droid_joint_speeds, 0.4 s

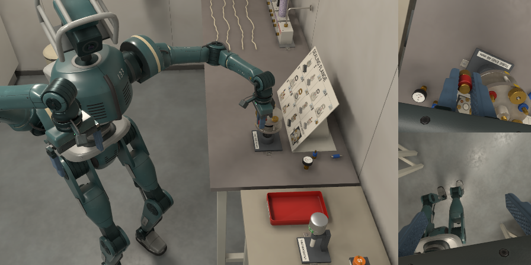R joints -16 139 41 91 -42 101 -148, 388 -278 543, 0 0 -100, 0 -100 0, 110. L joints 42 68 -36 92 -106 98 -109, 441 452 197, 1 0 -100, -82 57 -1, 17. Torso joints 436. Base. Camera 1142 -597 1337, -51 51 -69, 73 69 -3

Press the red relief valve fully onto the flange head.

[0.00, 0.00, 0.00, 0.00, 0.00, 0.00, 0.00, 0.00, -0.02, 0.32, 0.06, -0.15, 0.21, -0.04, -1.12, 1.00, 0.000, 0.000, 0.000, 0.000]
